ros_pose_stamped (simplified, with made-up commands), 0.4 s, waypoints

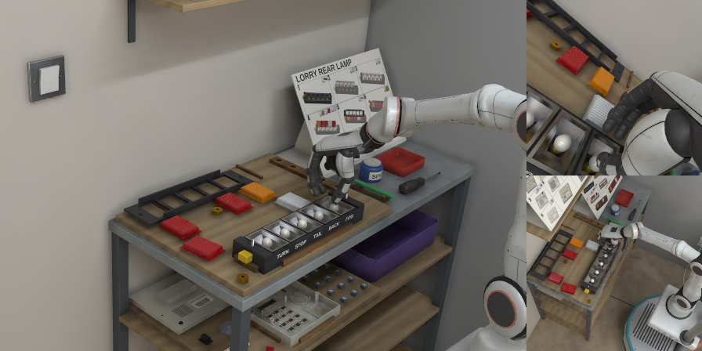R 631 -67 87, 7 -2 -100, 99 8 7, 29, tips 21 41 177, 34 92 178, 9 92 178, -14 57 94, -31 56 85. Camera -462 1258 969, 63 -63 -45, -68 -73 7
pose: {position: {x: 0.6308, y: -0.0669, z: 0.0871}, orientation: {x: 0.678, y: 0.734, z: 0.017, w: 0.035}}
gripper: {position: 0.0293}
thumb: {thumb_x: 0.0214, thumb_y: 0.0411, thumb_z: 0.1766}
index: {index_x: 0.0337, index_y: 0.0918, index_z: 0.1780}
middle: {middle_x: 0.0093, middle_y: 0.0916, middle_z: 0.1783}
ring: {ring_x: -0.0141, ring_y: 0.0571, ring_z: 0.0937}
little: {little_x: -0.0305, little_y: 0.0556, little_z: 0.0848}

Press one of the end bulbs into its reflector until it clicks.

pose: {position: {x: 0.6308, y: -0.0669, z: 0.0735}, orientation: {x: 0.678, y: 0.734, z: 0.017, w: 0.035}}
gripper: {position: 0.0294}
thumb: {thumb_x: 0.0215, thumb_y: 0.0410, thumb_z: 0.1767}
index: {index_x: 0.0337, index_y: 0.0919, index_z: 0.1779}
middle: {middle_x: 0.0093, middle_y: 0.0917, middle_z: 0.1782}
ring: {ring_x: -0.0142, ring_y: 0.0572, ring_z: 0.0936}
little: {little_x: -0.0294, little_y: 0.0551, little_z: 0.0844}
